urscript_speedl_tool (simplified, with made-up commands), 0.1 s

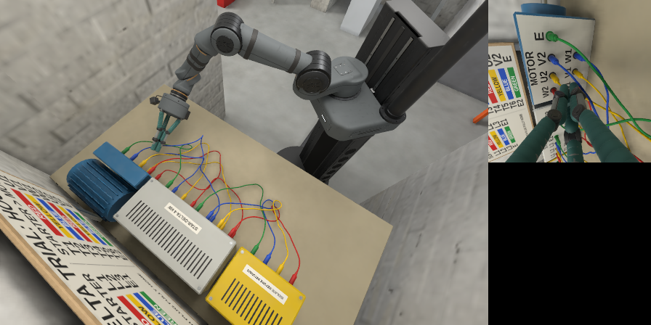R -311 717 413, -41 45 -80, -43 68 60, 4. Base. Camera 831, 2 90 45, 100 -3 0

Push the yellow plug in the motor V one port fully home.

speedl(in_tool([-0.037, 0.056, 0.051, 0.00, 0.00, 0.00]), a=5)
rq_move(241)
set_base([0.000, 0.000, 0.00])
